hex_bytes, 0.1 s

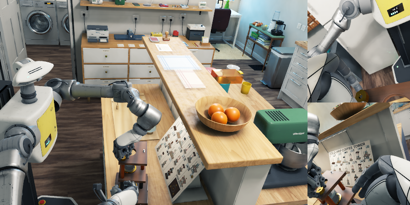R -57 798 720, -27 50 82, 95 0 31, 19, tips 16 33 134, 25 69 135, 6 68 135, -11 69 131. L -68 814 901, 0 100 0, 91 0 41, 10, tips 16 -32 134, 16 -68 135, 7 -48 68, -11 -47 60. Base. Camera 1888, 4 50 86, 100 -8 0

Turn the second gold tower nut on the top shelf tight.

800800800800800800D068008008008008008008008008008008008008008008007FF8037E3FFF7F985581A7F47AF81D800800800800800800800800800
